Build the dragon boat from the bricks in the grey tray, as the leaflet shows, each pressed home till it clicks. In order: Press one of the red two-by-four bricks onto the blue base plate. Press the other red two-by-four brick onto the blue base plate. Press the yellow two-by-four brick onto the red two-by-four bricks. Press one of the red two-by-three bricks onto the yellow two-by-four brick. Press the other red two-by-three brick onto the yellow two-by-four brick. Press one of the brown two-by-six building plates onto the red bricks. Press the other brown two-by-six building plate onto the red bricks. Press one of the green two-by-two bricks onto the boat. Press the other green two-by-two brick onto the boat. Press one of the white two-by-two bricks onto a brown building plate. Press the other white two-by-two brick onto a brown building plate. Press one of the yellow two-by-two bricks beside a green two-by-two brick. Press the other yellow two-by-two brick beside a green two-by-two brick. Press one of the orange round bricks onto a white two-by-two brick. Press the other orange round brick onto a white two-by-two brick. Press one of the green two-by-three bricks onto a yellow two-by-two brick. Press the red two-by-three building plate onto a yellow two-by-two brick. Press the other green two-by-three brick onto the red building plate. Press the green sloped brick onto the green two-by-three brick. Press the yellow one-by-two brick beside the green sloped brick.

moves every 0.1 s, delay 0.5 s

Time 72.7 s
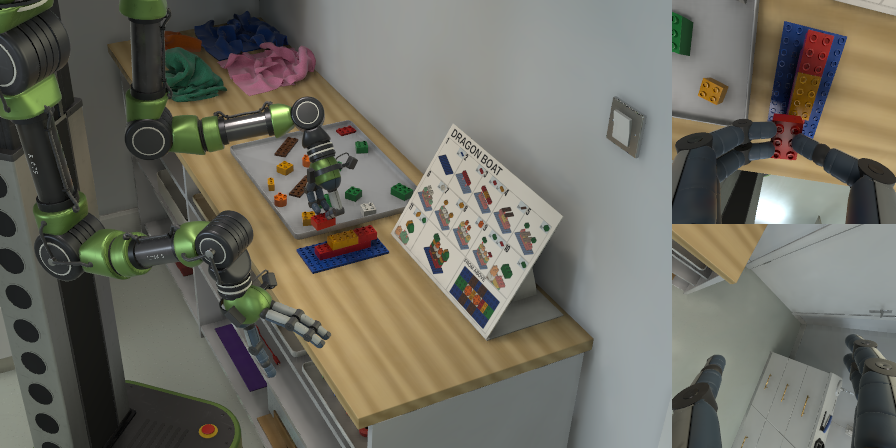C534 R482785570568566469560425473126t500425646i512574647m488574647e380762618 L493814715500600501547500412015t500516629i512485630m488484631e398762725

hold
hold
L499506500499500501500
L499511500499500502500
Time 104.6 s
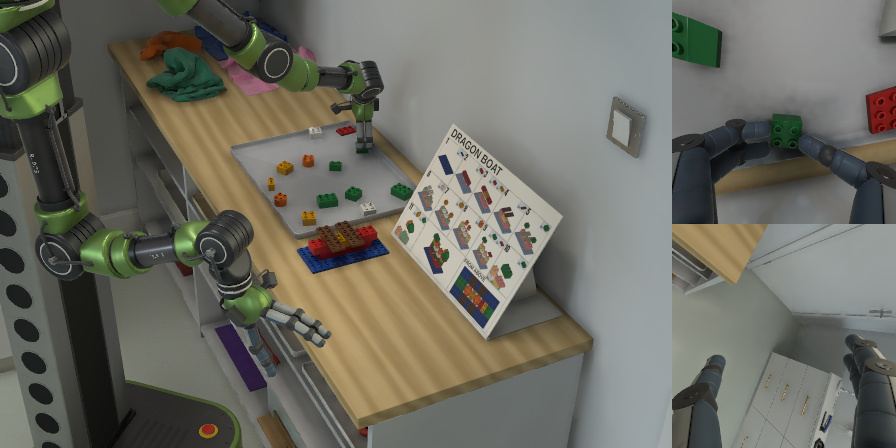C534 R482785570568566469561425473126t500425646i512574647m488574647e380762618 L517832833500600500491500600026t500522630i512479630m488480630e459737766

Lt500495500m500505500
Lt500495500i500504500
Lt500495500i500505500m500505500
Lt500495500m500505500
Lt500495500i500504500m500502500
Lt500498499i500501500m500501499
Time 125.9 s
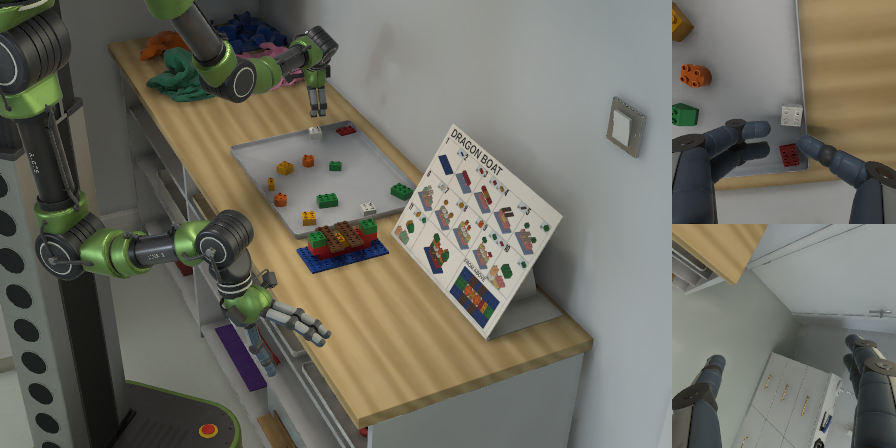C534 R482785570568566469561425473126t500425646i512574647m488574647e380762618 L486819851500600499479501598026t500522630i512479631m488479630e439748766

hold
hold
hold
hold
hold
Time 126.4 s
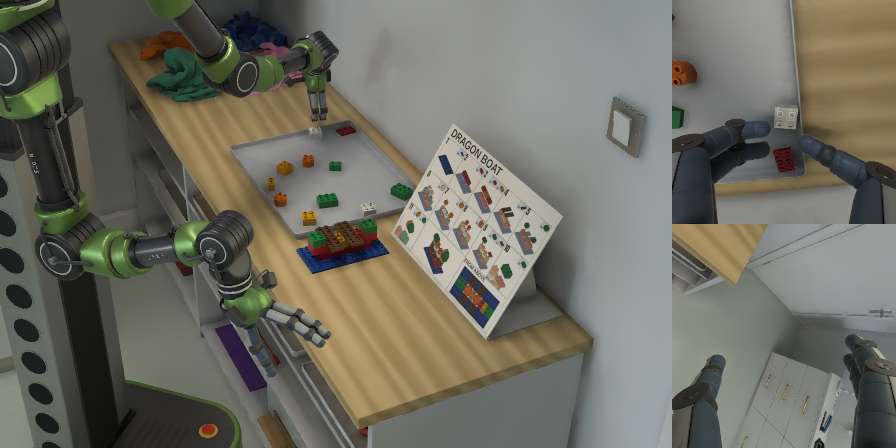C534 R482785570568566469561425473126t500425646i512574647m488574647e380762618 L486821852500600499479501598026t500522630i512479631m488479630e440747767

L498504499
L498510499
L498519499500499500500
L498525499
L498525499
L499521499
L499513499
hold
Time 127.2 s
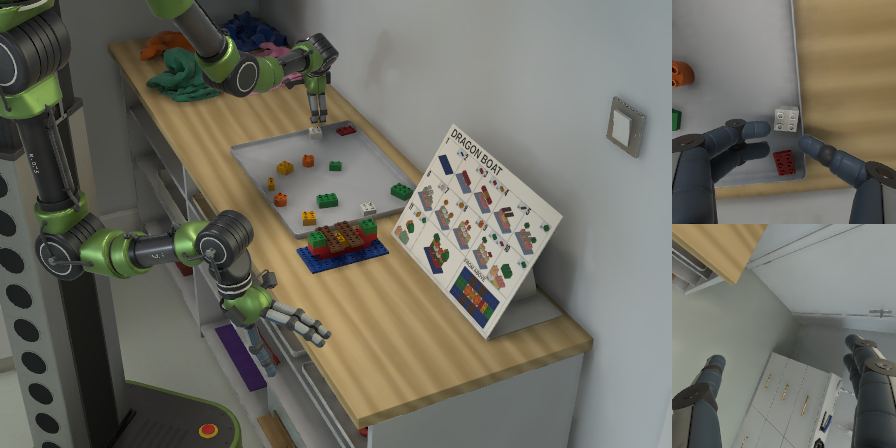C534 R482785570568566469561425473126t500425646i512574647m488574647e380762618 L486823852500600499479501598026t500522630i512479631m488479630e440747767

hold
L499499500
hold
hold
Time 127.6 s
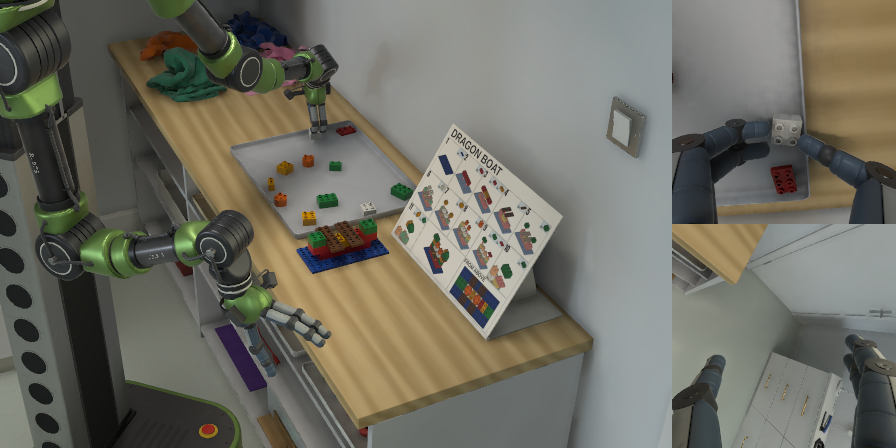C534 R482785570568566469561425473126t500425646i512574647m488574647e380762618 L486832852500600499478501598026t500522630i512479631m488479630e442745770

Lt500495500i500505500m500504501
hold
L499498499t500495500i500505500m500505500
Lt500495500i500505500m500505500
Lt500499499i500501499m500501499
Lt500497498i500502499m500502499
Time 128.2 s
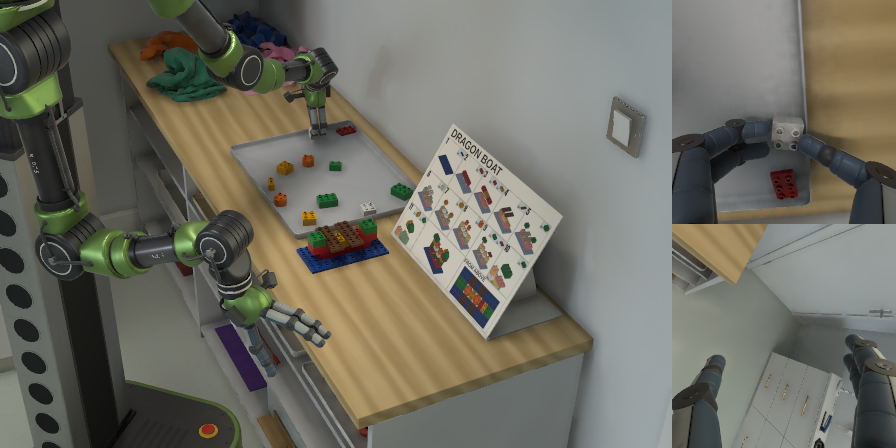C534 R482785570568566469561425473126t500425646i512574647m488574647e380762618 L486832852500600499478501598026t500522630i512479631m488479630e442745770

L499499500t500495497i500504498m500504498
hold
hold
hold
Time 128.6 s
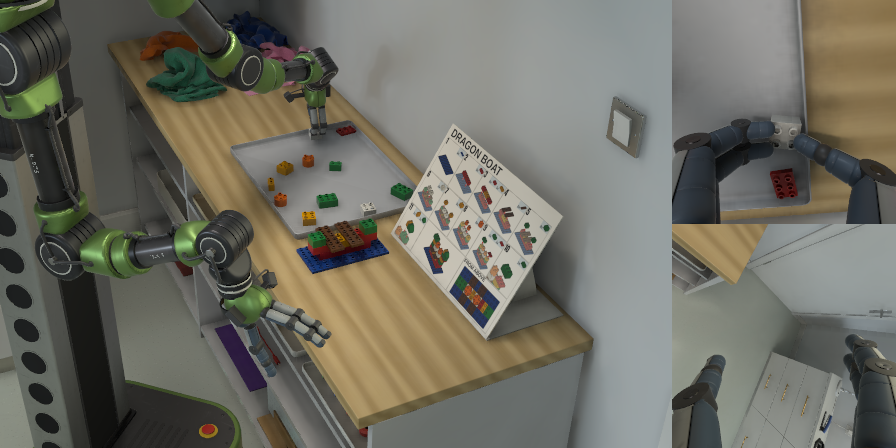C534 R482785570568566469561425473126t500425646i512574647m488574647e380762618 L486832852500600499478501598018t500518630i512483631m488483631e442745770

L499488499t500494497m500504498
L499477497i500505498
L500469491501495499500
L501467482500489499500m500505498
L504470467500479499500
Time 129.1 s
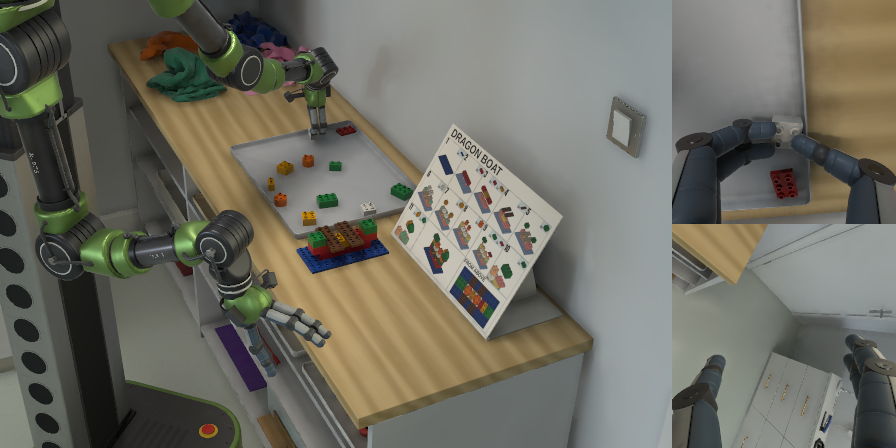C534 R482785570568566469561425473126t500425646i512574647m488574647e380762618 L486832852500600499478501598015t500516629i512484631m488485631e442745770

L506475451500471500500
L509482438500461500500
L510487431501454498500
L509490432503451494500
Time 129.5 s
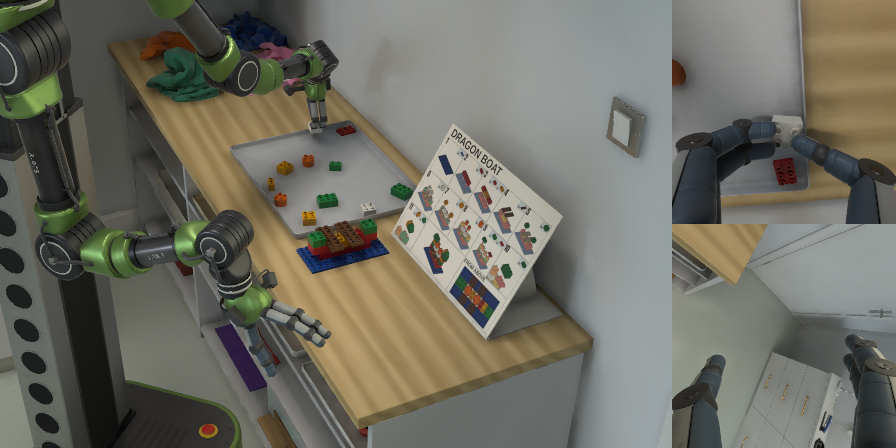C534 R482785570568566469561425473126t500425646i512574647m488574647e380762618 L486824850501600500474500597015t500516629i512484631m488485631e440748765

L507493436506452489500
L505494441508453483500
L504494444509454478500
L504494446507455474500
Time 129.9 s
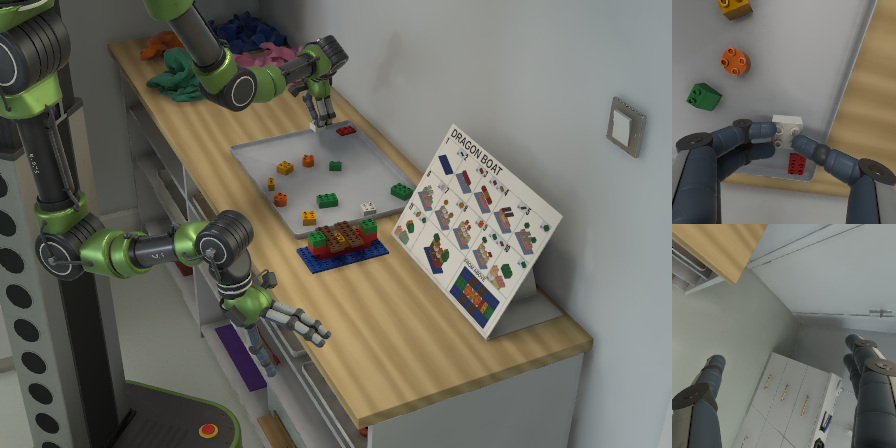C534 R482785570568566469561425473126t500425646i512574647m488574647e380762618 L489817833502600501440500580015t500516629i512484631m488485631e439752756

L504494447503455471500
L504495447498456470500
L504495448493457470500
L505495448487458471500
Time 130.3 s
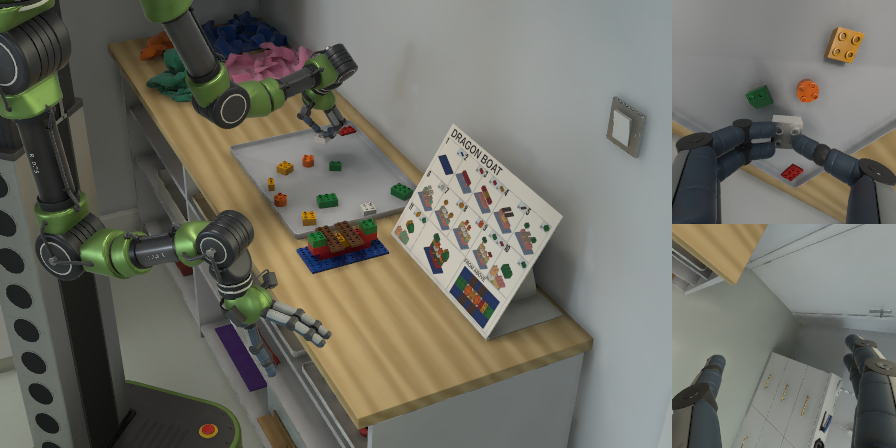C534 R482785570568566469561425473126t500425646i512574647m488574647e380762618 L492815813515598514409508540015t500516629i512484631m488485631e433757744

L506495447482458473500
L506494446476458476500
L506494445472459481500
L507494445468459487500
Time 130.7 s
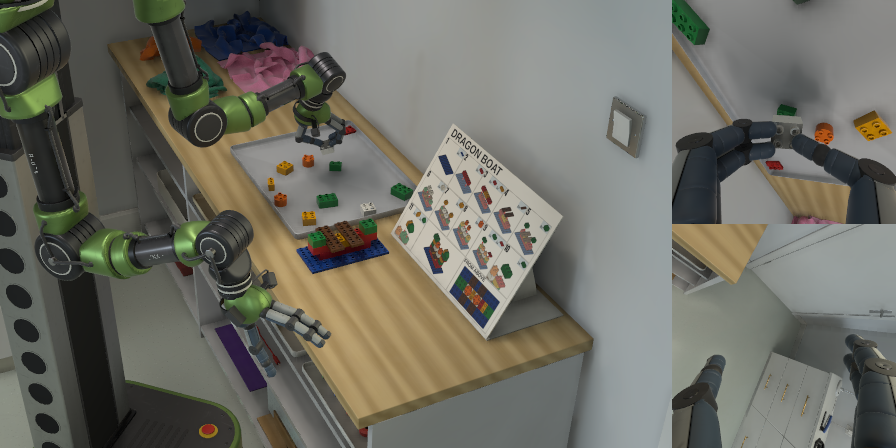C534 R482785570568566469561425473126t500425646i512574647m488574647e380762618 L495813797535589528408538494015t500516629i512484631m488485631e421761733

L509493445466459494500
L509493445466459501500
L510493444467460508500
L511493442470460515500
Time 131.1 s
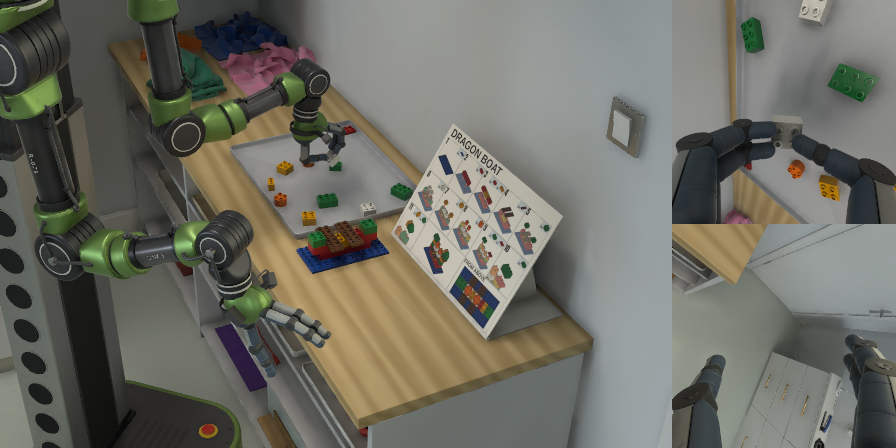C534 R482785570568566469560425473126t500425646i512574647m488574647e380762618 L497811780546584529435554446015t500516629i512484631m488485631e411762726

L511493440473460520500
L511492439479461523500
L511492438484463523500
L511493436489467518500
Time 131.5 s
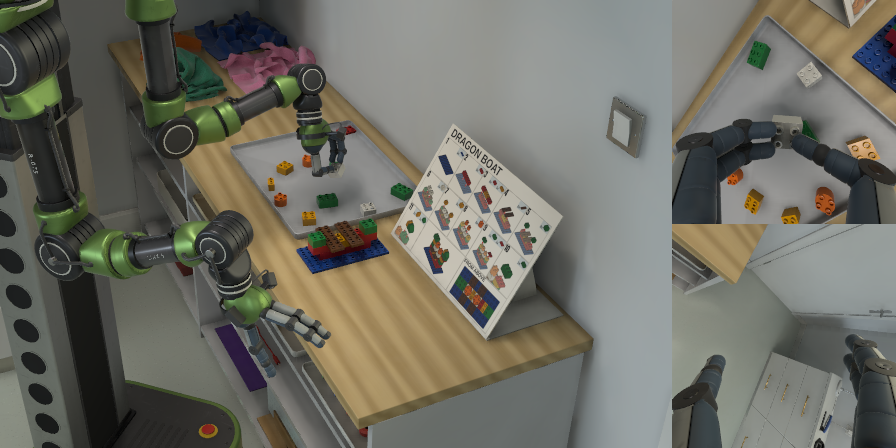C534 R482785570568566469560425473126t500425646i512574647m488574647e380762618 L500809762538591517471529409015t500516629i512484631m488485631e410762726

L510495435493471511500
L508500441497478505500
L506506452498484502500
L504514468
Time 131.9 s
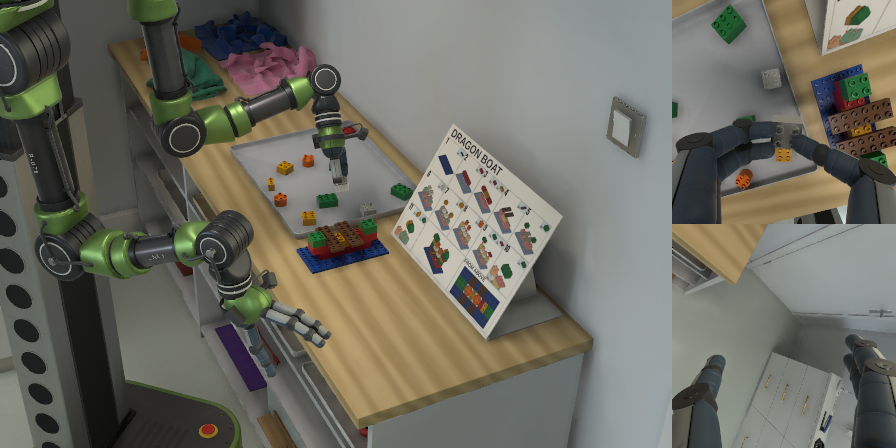C534 R482785570568566469561425473126t500425646i512574647m488574647e380762618 L503808745514599505505504400015t500516629i512484631m488485631e414762727

L503519482
L501516491
hold
hold
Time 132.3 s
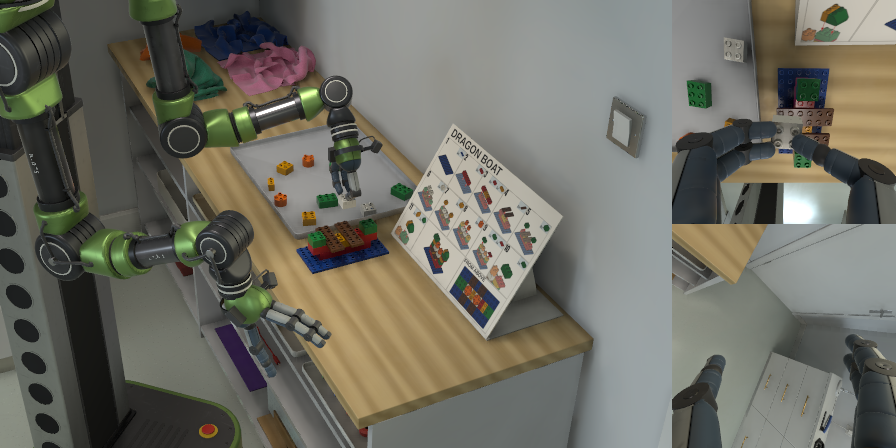C534 R482785570568566469561425473126t500425646i512574647m488574647e380762618 L506807726500600501535501406015t500516629i512484631m488485631e416762727

L499500500
hold
hold
hold
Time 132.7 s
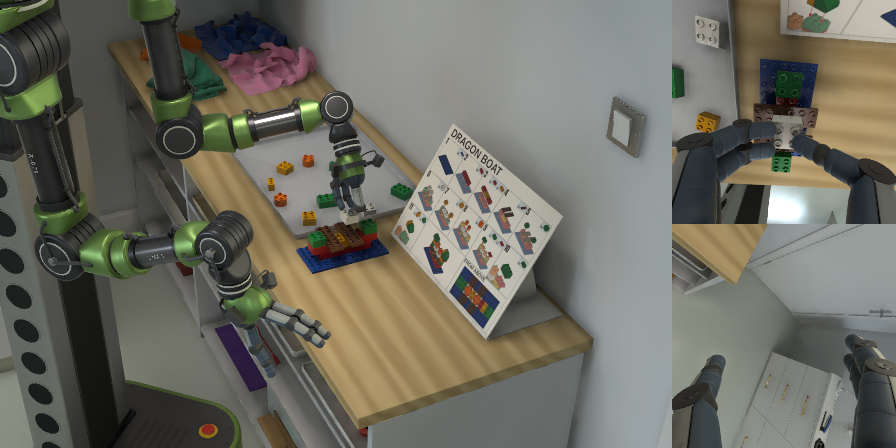C534 R482785570568566469561425473126t500425646i512574647m488574647e380762618 L507812719500600500540500408015t500516629i512484631m488485631e415762726

hold
L499500501
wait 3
L499505501500501500500
L499511502
L499514502
L499514501
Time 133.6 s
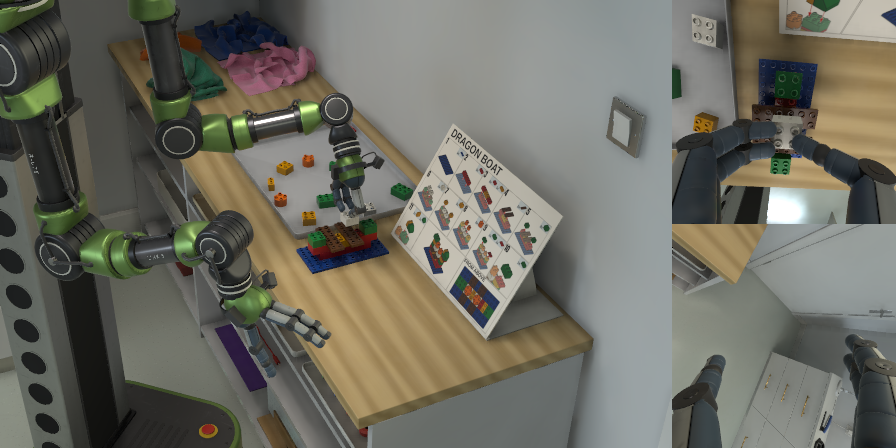C534 R482785570568566469560425473126t500425646i512574647m488574647e380762618 L507812719500600499540499408015t500516629i512484631m488485631e415762726

L499510500
L499506500
hold
hold
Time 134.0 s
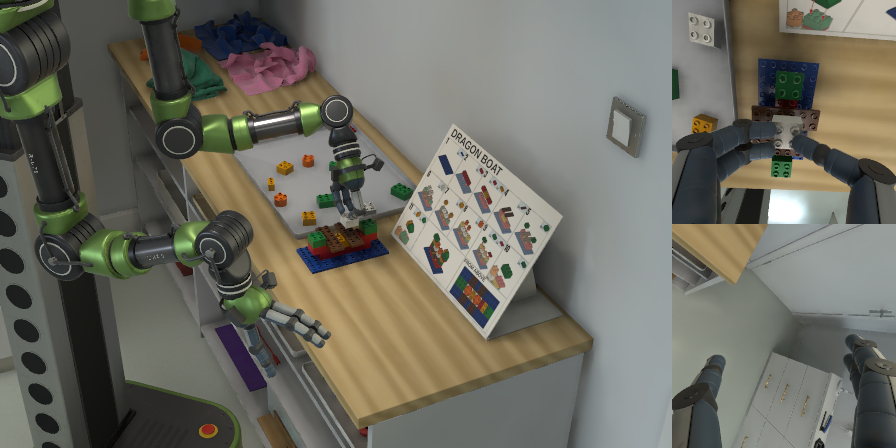C534 R482785570568566469560425473126t500425646i512574647m488574647e380762618 L507815719500600499539499408015t500516629i512484631m488485631e415762726

hold
hold
hold
L499501500
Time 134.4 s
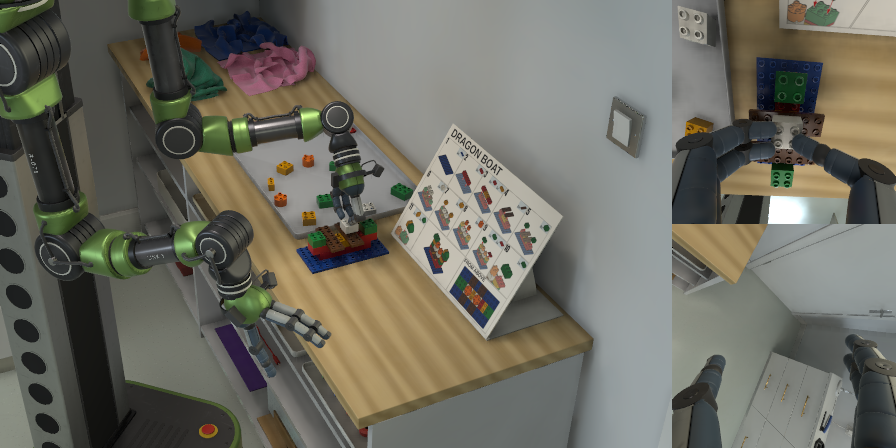C534 R482785570568566469560425473126t500425646i512574647m488574647e380762618 L507818720500600499539499408015t500516629i512484631m488485631e415762726

L499503500
L499504500
L499504500
L499503500
L499504500
L498508500
L497511500500500501500
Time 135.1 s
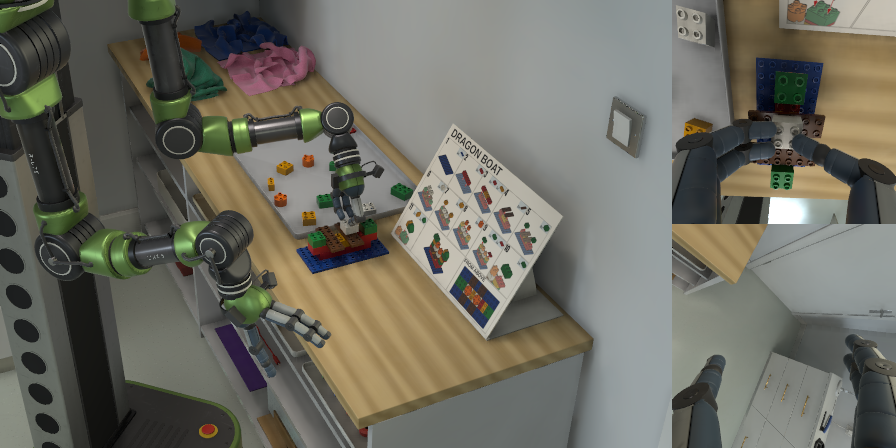C534 R482785570568566469560425473126t500425646i512574647m488574647e380762618 L507819720500600499539499408015t500516629i512484631m488485631e415762726

L496513501
L496515501
hold
L496514501501500502500
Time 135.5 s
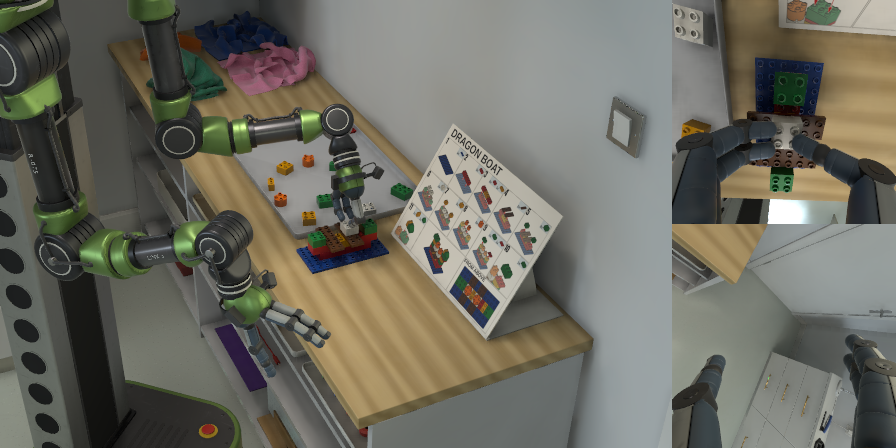C534 R482785570568566469560425473126t500425646i512574647m488574647e380762618 L507819719500600499539499408015t500516629i512484631m488485630e415762726

hold
hold
hold
L498504501500500500500t500496499i500504499m500504499
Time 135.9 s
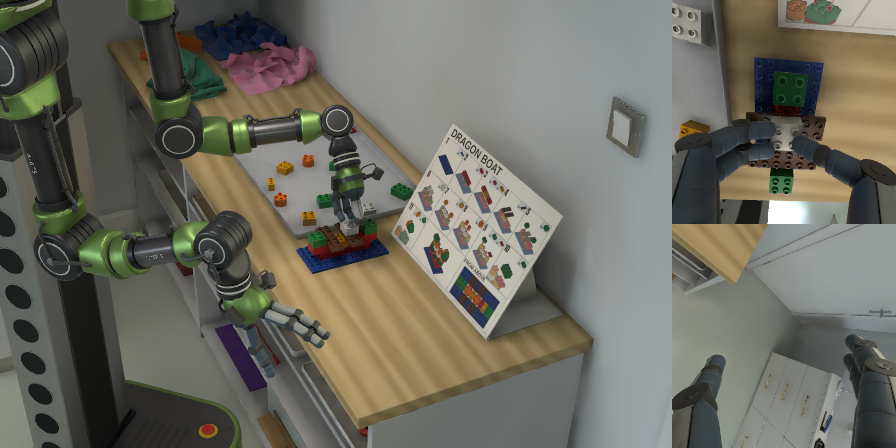C534 R481785570568566469560425473126t500425646i512574647m488574647e380762618 L507820719501600499539499408015t500516627i512484630m488484629e415762726

L499500500t500499500i500501500m500501500
L500497500t500501500i500499500m500499500
L500495500t500502500i500498500m500498500
L500492500t500504500i500496500m500496500
L499488500i500496500m500496500
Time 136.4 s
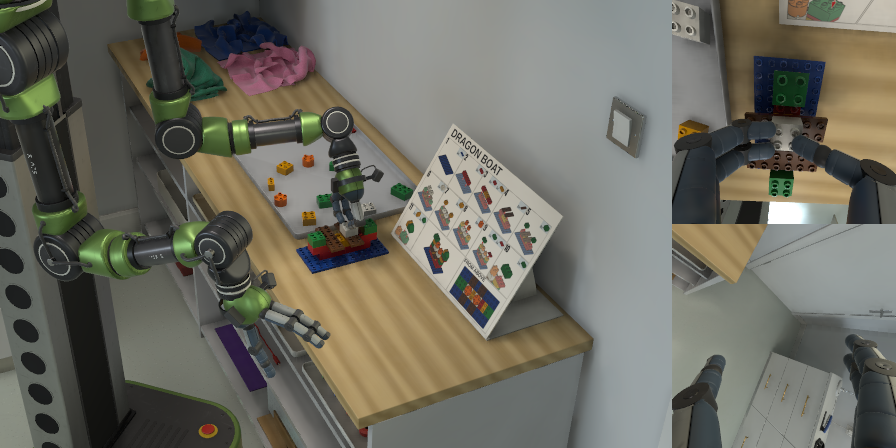C534 R481785570568566469560425473126t500425646i512574647m488574647e380762618 L507821719500600500539500408015t500516627i512484630m488484630e415762726

L499483501500500499500t500503501
L500478504t500502502m500498501
L503477514500499500500t500502502
L507479525500499500500
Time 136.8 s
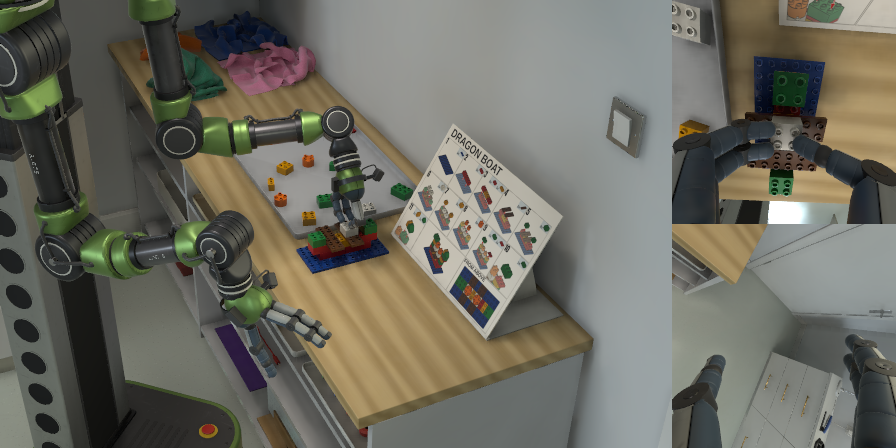C534 R482785570568566469561425473126t500425646i512574647m488574647e380762618 L507820719500600499539500408019t500518627i512482630m488482630e415762726

L514487543500502500500
L519495558500506500500i500499501
L523502569500510500500
L524507572500512500500
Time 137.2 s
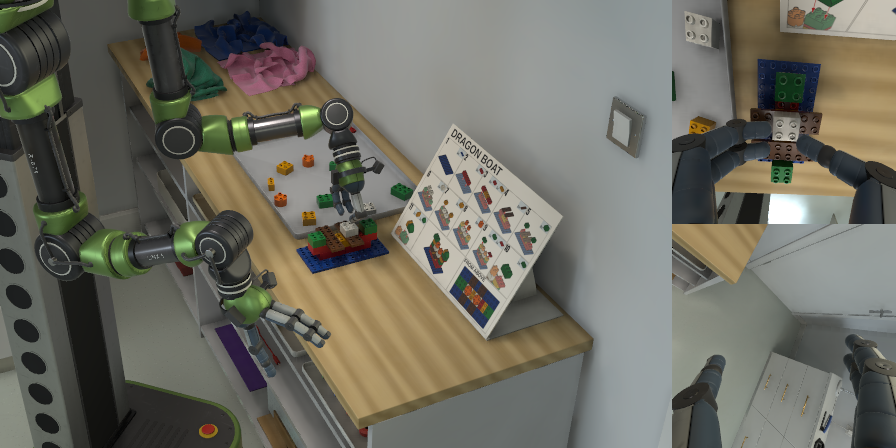C534 R482785570568566469560425473126t500425646i512574647m488574647e380762618 L508814721500600500539499408025t500521629i512480630m488479630e415762726

L520512564501510500500
L516516551501507500500
L509520533
L505521518
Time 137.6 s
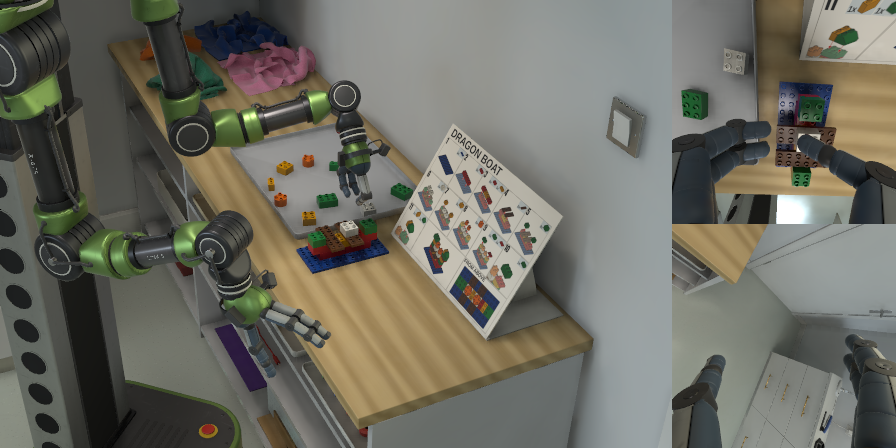C534 R482785570568566469560425473126t500425646i512574647m488574647e380762618 L513811737500600499535499406026t500522629i512479631m488479631e424761730

L501517507
hold
hold
L499500500
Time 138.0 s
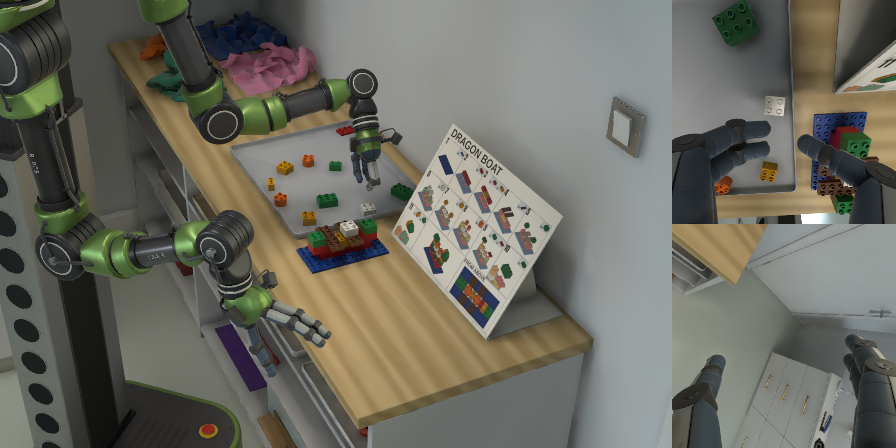C534 R482785570568566469561425473126t500425646i512574647m488574647e380762618 L519816755500600499526499404026t500522629i512479631m488479631e435758737

hold
hold
L499505500
L499511499
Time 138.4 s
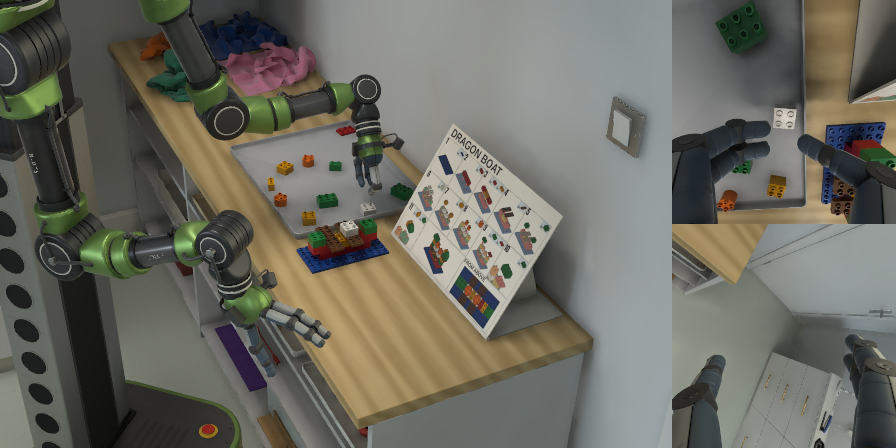C534 R482785570568566469561425473126t500425646i512574647m488574647e380762618 L520820757500600500526500403026t500522629i512479631m488479631e437757738

L499520499
L499525499500499500500
L498526499
L498522500
L499514500
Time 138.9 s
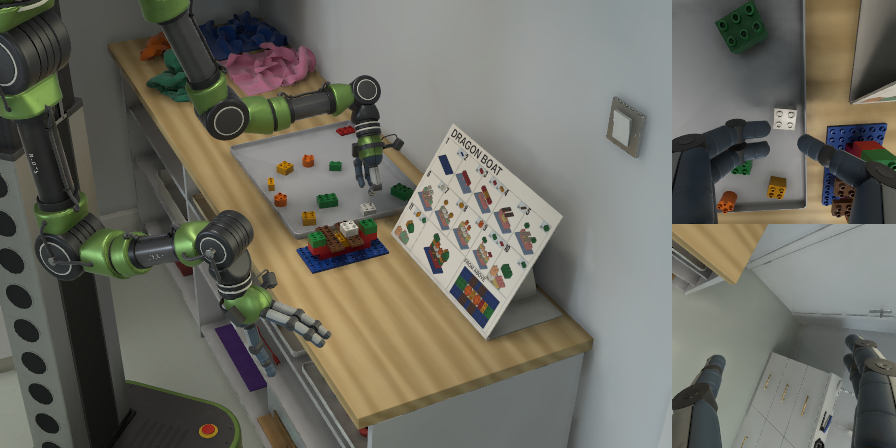C534 R482785570568566469561425473126t500425646i512574647m488574647e380762618 L520821757500600500526500403026t500522629i512479631m488479631e437757738

hold
hold
hold
hold
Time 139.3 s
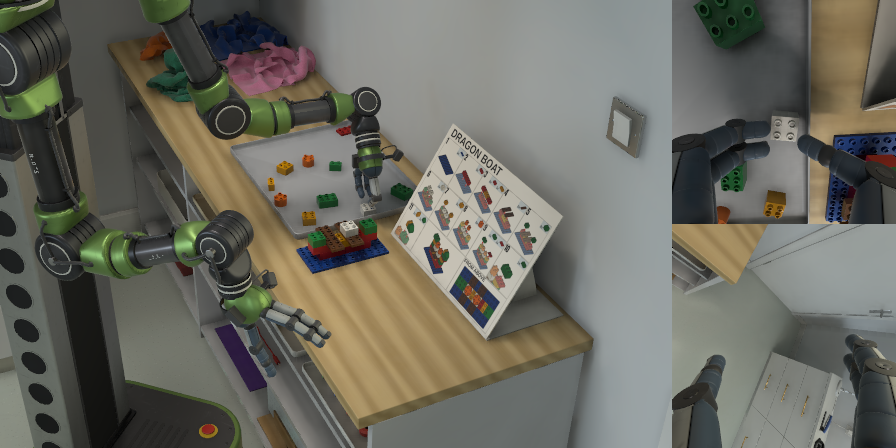C534 R482785570568566469561425473126t500425646i512574647m488574647e380762618 L519830756500600500527500404026t500522629i512479631m488479631e438757738

Lt500495500i500505500m500505500
hold
Lt500495500i500505500m500505500
Lt500495500i500505500m500505500
Lt500495500i500505500m500505500
Lt500499500i500501500m500501500
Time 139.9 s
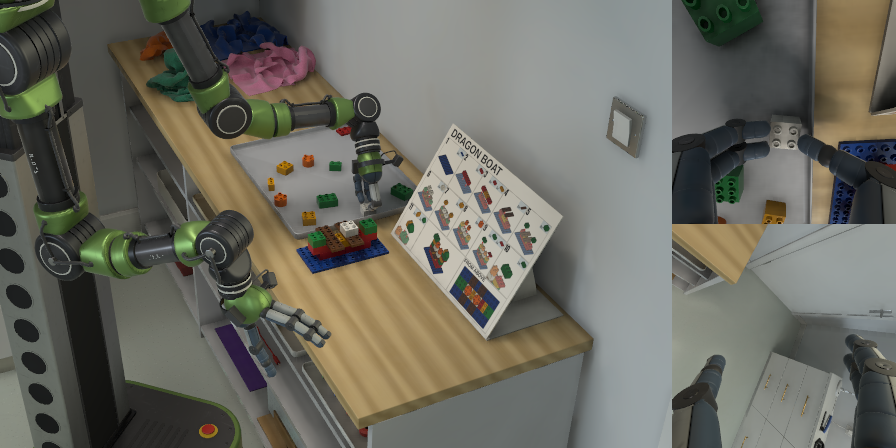C534 R482785570568566469560425473126t500425646i512574647m488574647e380762618 L520832757500600500527500404026t500522629i512479631m488479631e438757739

Lt500497498i500502498m500502498
Lt500495496i500504497m500504497
Lt500494496i500505497m500505497
hold
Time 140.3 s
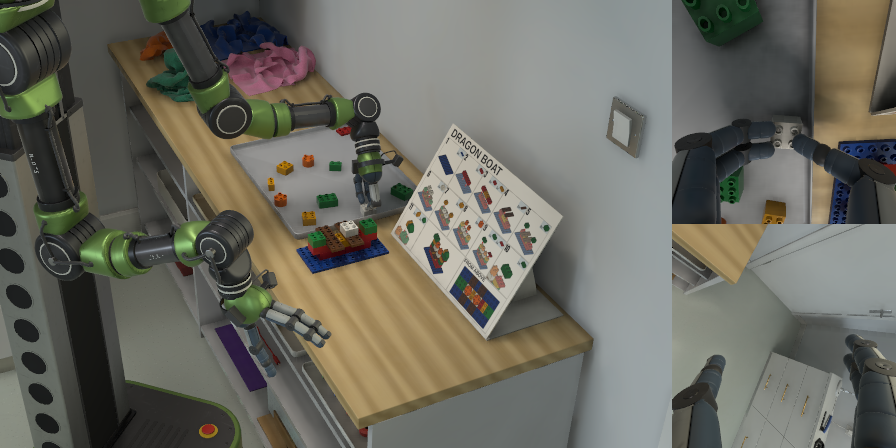C534 R482785570568566469561425473126t500425646i512574647m488574647e380762618 L520832757500600500527500404015t500516630i512484631m488485631e438757739

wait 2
L499489500
L498478498
L495466493500499500500
L490460484500497500500
L482461469500495500500
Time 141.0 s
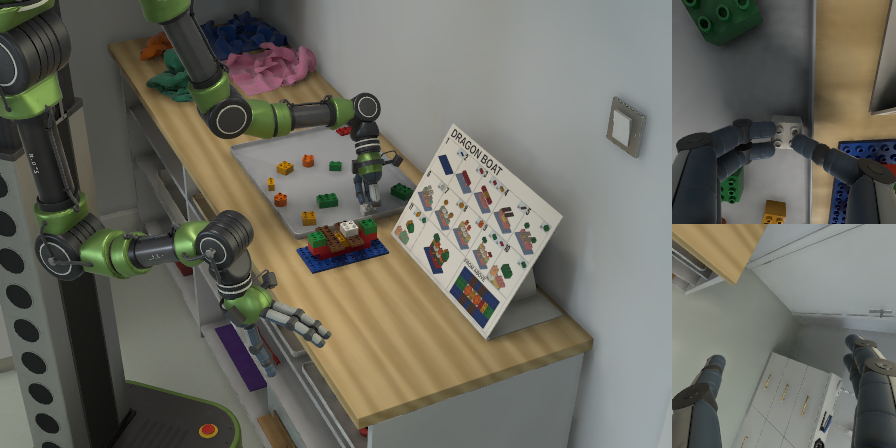C534 R482785570568566469561425473126t500425646i512574647m488574647e380762618 L520832757500600500527500404015t500516630i512484631m488485631e438757739

L474464454500493500500
L466469441500491500500
L462472433499490500500
L461475431499491500500
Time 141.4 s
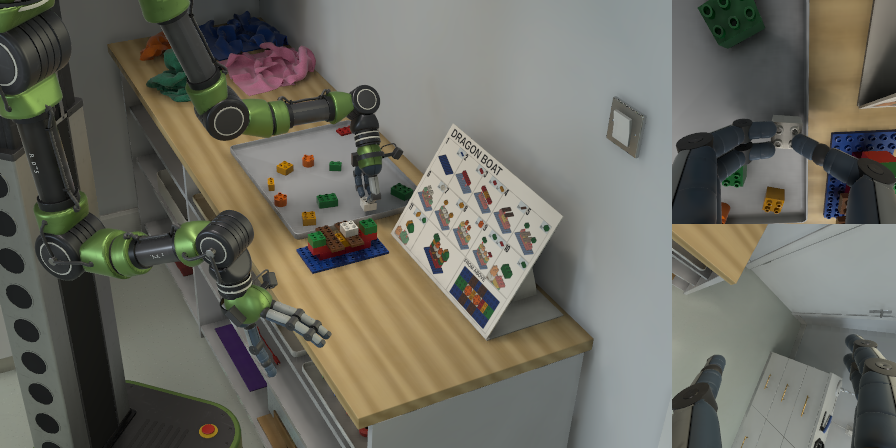C534 R482785570568566469561425473126t500425646i512574647m488574647e380762618 L519825756500600500527500404015t500516630i512484631m488485631e437757738

L462478433
L468487444499498500500
L474497456499501500500
L483509472499502500500
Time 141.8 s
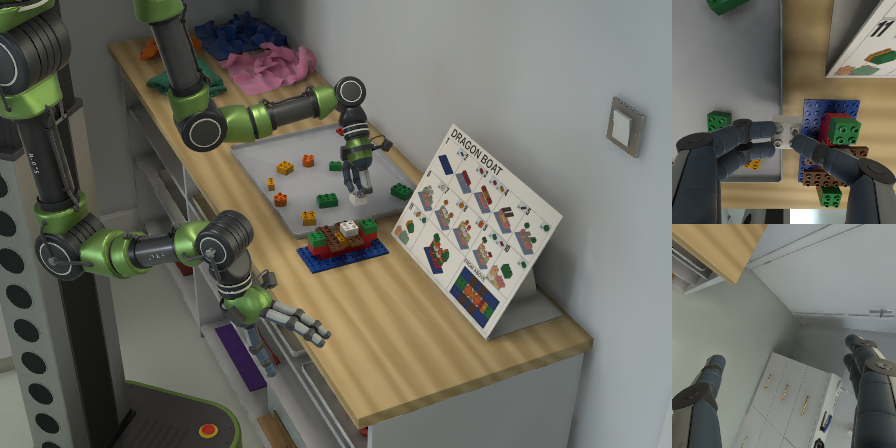C534 R482785570568566469561425473126t500425646i512574647m488574647e380762618 L510813738500600500536500407015t500516630i512484631m488485631e421761729

L490516484499502500500
L496514493
hold
hold
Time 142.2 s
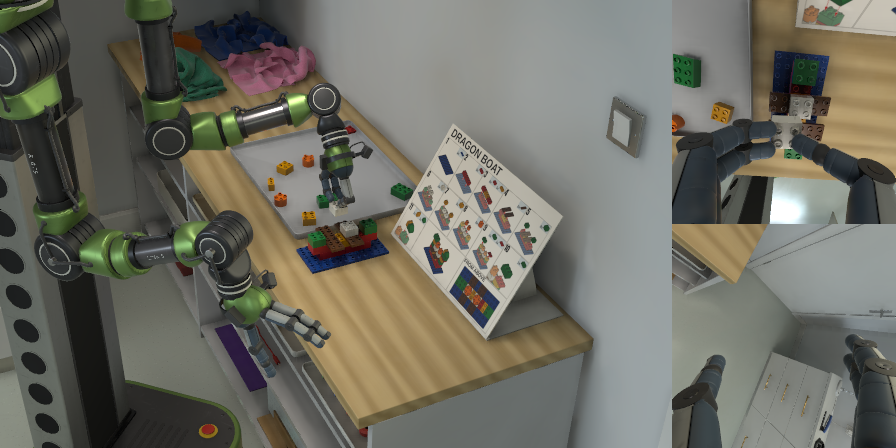C534 R482785570568566469560425473126t500425646i512574647m488574647e380762618 L499808719501600500540500409014t500516630i512484631m488485631e407762725

L499501500
hold
hold
hold
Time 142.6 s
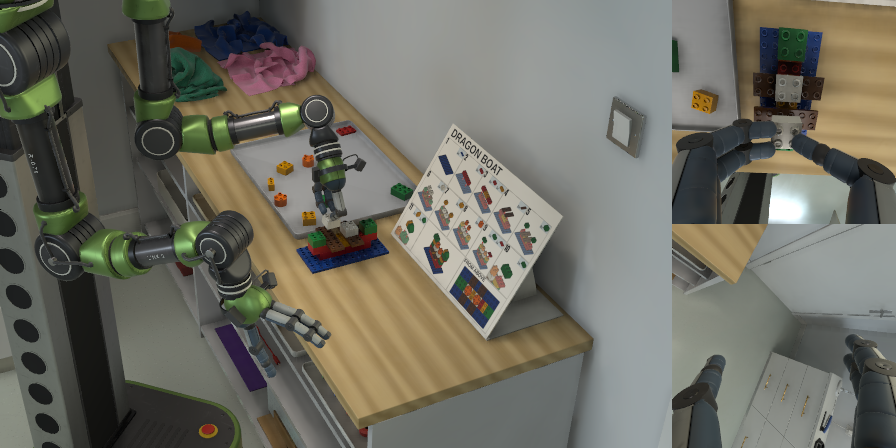C534 R482785570568566469561425473126t500425646i512574647m488574647e380762618 L497812715500600500539499408014t500516630i512484631m488485631e404762725

L499505501499501500500
L498511501498502500500
L498514500
L497513500498501499500
L498510500
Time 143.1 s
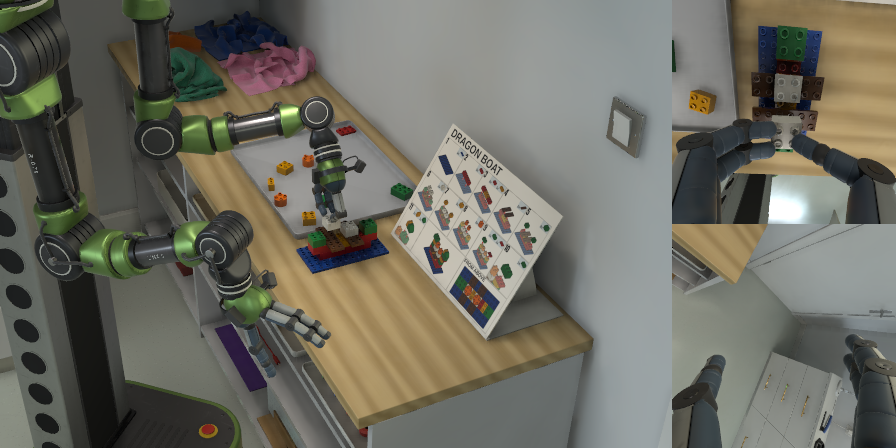C534 R482785570568566469560425473126t500425646i512574647m488574647e380762618 L497812715500600499539499408014t500516630i512484631m488485631e404762725

hold
L499502500500500500500
L499501500
hold
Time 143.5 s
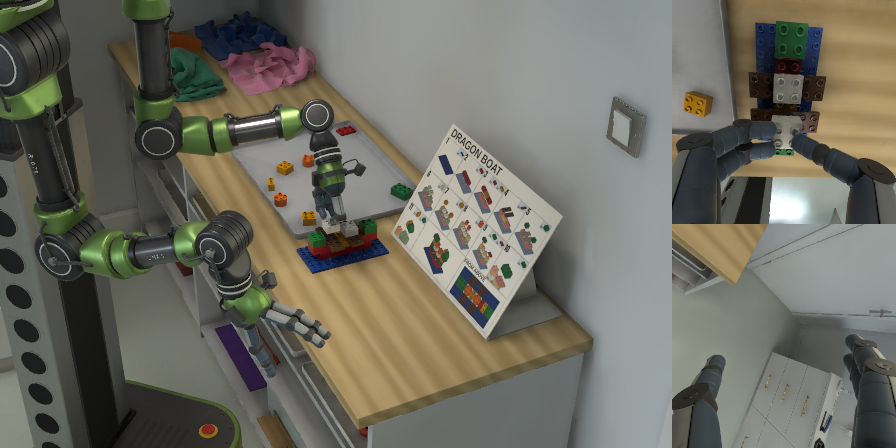C534 R482785570568566469560425473126t500425646i512574647m488574647e380762618 L497815715500600498537498407014t500516630i512484631m488485631e404762725

hold
hold
L499501500
L499502500
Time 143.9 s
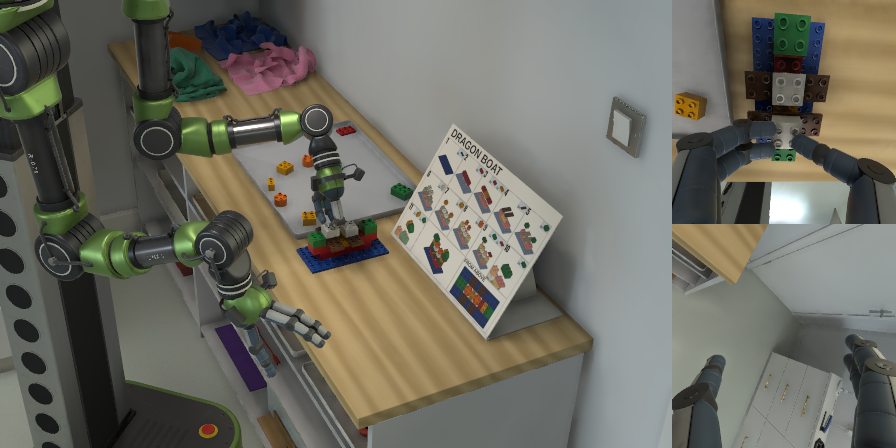C534 R482785570568566469560425473126t500425646i512574647m488574647e380762618 L496818715501600497537497407014t500516630i512484631m488485631e403762725

L499503500
L499503500
L499504500
L498504500
L498507501
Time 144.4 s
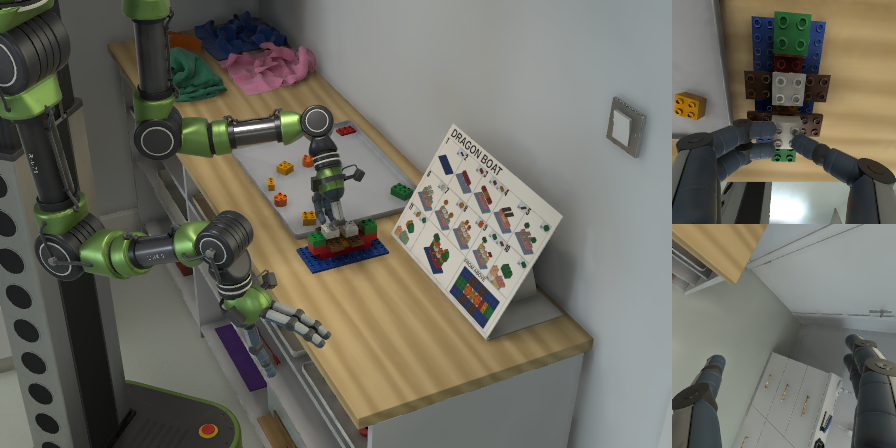C534 R482785570568566469560425473126t500425646i512574647m488574647e380762618 L497818715501600497537497407014t500516630i512484631m488485631e404762725

L497510501500499501500
L497512501
L497512501
hold
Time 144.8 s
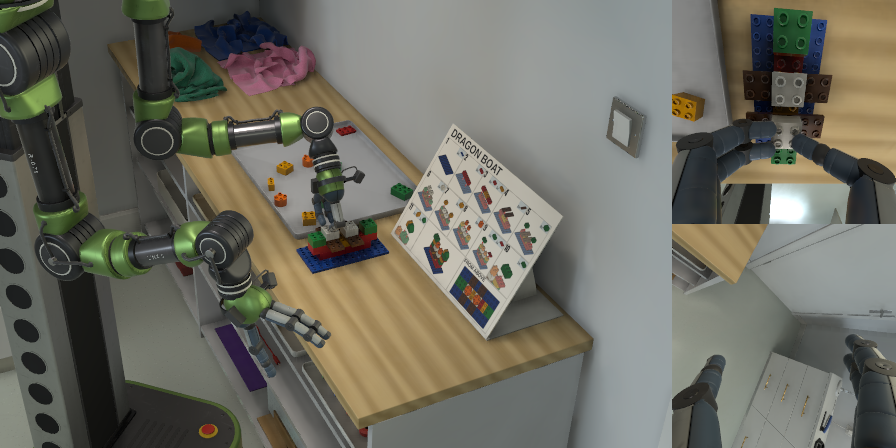C534 R482785570568566469560425473126t500425646i512574647m488574647e380762618 L496819715501600497537497407014t500516630i512484631m488485631e404762725

hold
hold
L498504500t500495499i500504499m500503500
L499499500500500500500t500498500i500501500m500501500
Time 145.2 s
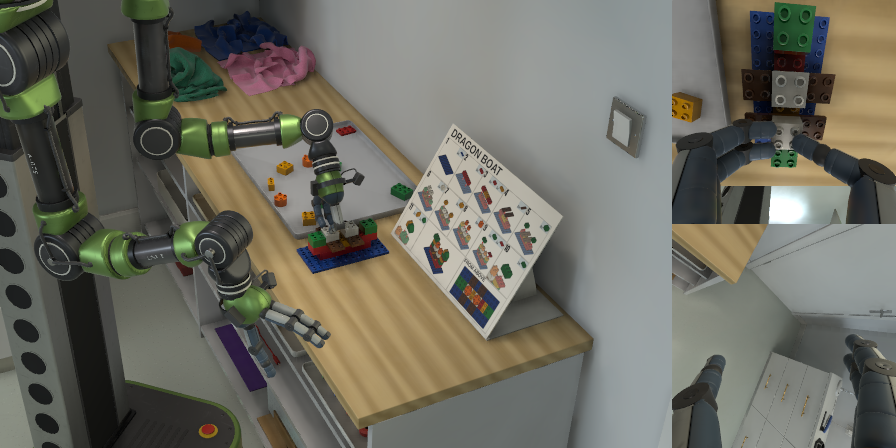C534 R482785570568566469560425473126t500425646i512574647m488574647e380762618 L496820715501600497538497407015t500516629i512484631m488485630e404762725

L499497500t500501500i500499500m500499500
L499495500t500503500i500498500m500498500
L499492500t500504500i500496500m500496500
L499489500t500504500i500496500m500496500
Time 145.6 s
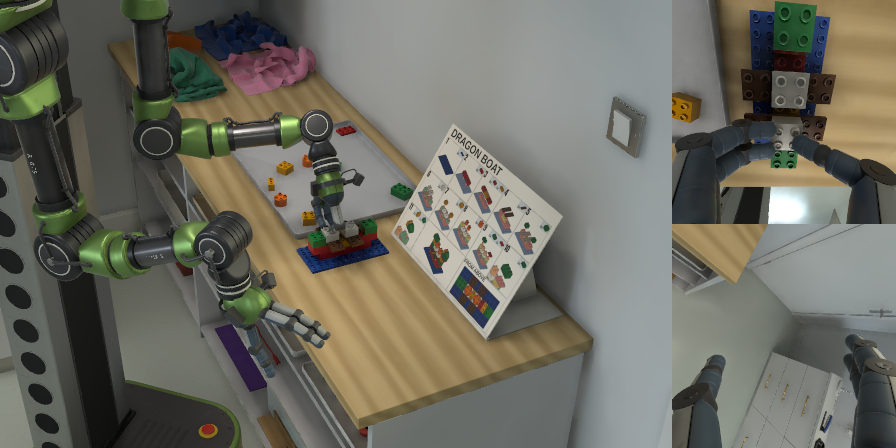C534 R481785570568566469560425473126t500425646i512574647m488574647e380762618 L496821715501600497538497407015t500516628i512484630m488485629e404762725

L499483502
L498478504t500502501i500498500m500498501
L495477512
L491479522501502500500t500501501m500499501
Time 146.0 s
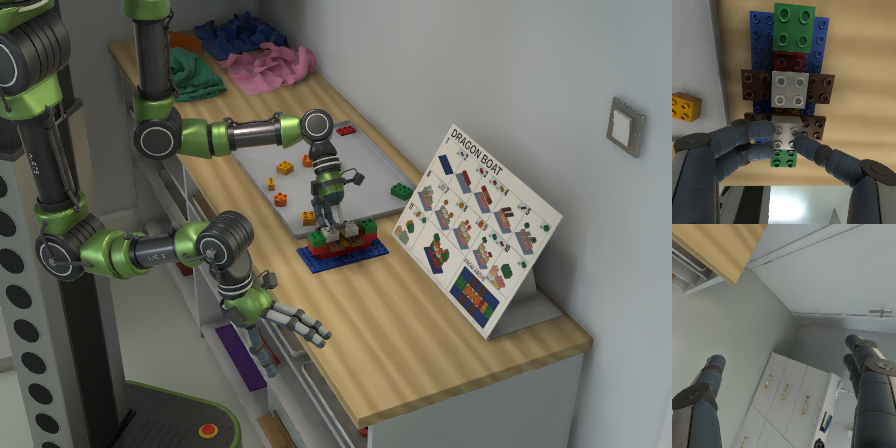C534 R482785570568566469561425473126t500425646i512574647m488574647e381762618 L496820715501600497538497407018t500518628i512483630m488484630e403762725

L485487537501507500500
L480495550502513500500m500499500
L476503560502519500500
L475508564502521501500
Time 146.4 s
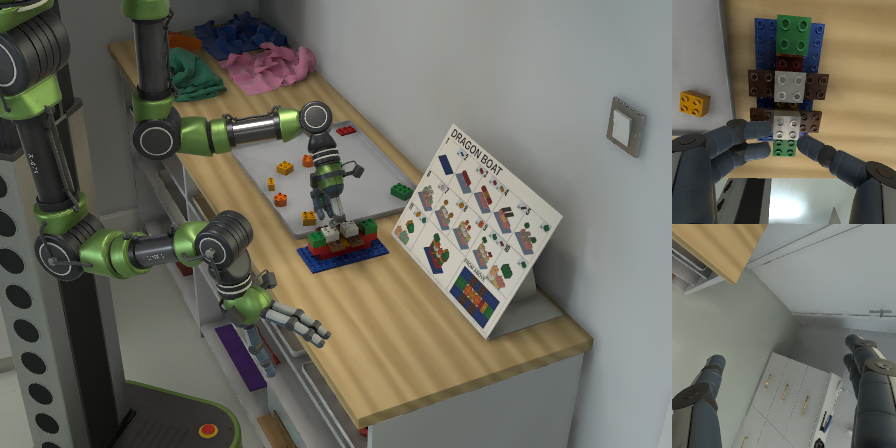C534 R482785570568566469560425473126t500425646i512574647m488574647e380762618 L496814716501600497538497407025t500522629i512479630m488480630e403762725

L477514557502517501500
L481518546501511501500
L487522530
L492523517
